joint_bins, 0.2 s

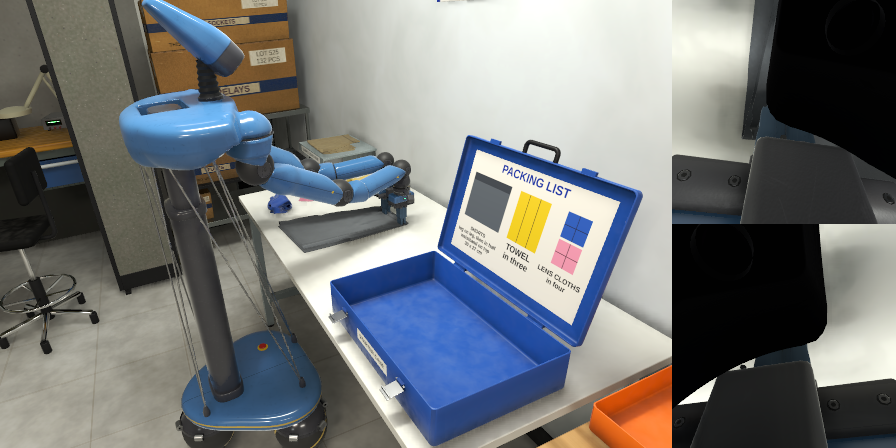R joints -14 54 43 0 -97 -77, 694 -65 19, 0 1 -100, 100 1 0, 3. L joints -15 55 41 0 -96 -75, 695 53 20, 0 0 -100, -100 -1 0, 5. Torso joints 562. Base. Camera -266 -1517 850, 38 82 -43, 89 -45 -7

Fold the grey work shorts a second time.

128 127 130 128 127 128 12 128 130 129 128 125 134 86 128 128 128 128
